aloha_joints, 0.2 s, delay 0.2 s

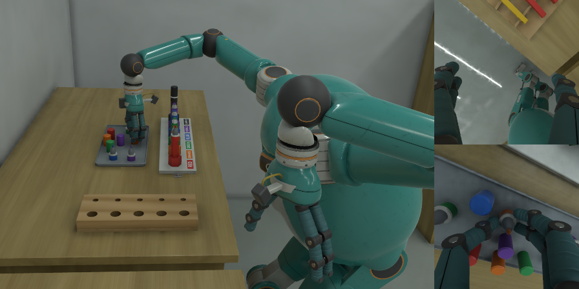R joints 114 92 -87 101 103 -80 -82, 512 -364 30, -1 3 -100, -42 91 3, 19, tips 0 -19 145, 12 18 146, -12 17 147. L joints 111 147 -62 120 -59 105 -49, 239 498 215, 0 0 -100, 57 -82 0, 126, tips 0 75 145, 12 -74 147, -12 -74 147. Torso joints 345. Base. Camera 434 1098 653, -12 -91 -40, -99 11 5
[1.930, 2.562, -1.078, 2.087, -1.023, 1.834, -0.859, 1.00, 0.000, 0.075, 0.145, 0.012, -0.074, 0.147, -0.012, -0.074, 0.147, 1.990, 1.597, -1.521, 1.755, 1.796, -1.392, -1.427, 0.15, 0.000, -0.019, 0.145, 0.012, 0.018, 0.146, -0.012, 0.017, 0.147, 0.345, 0.000, 0.000, 0.000]

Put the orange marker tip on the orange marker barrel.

[1.930, 2.562, -1.078, 2.087, -1.023, 1.834, -0.859, 1.00, 0.000, 0.075, 0.145, 0.012, -0.074, 0.147, -0.012, -0.074, 0.147, 1.989, 1.597, -1.520, 1.755, 1.796, -1.393, -1.427, 0.01, 0.000, -0.009, 0.142, 0.012, 0.012, 0.145, -0.012, 0.009, 0.144, 0.345, 0.000, 0.000, 0.000]
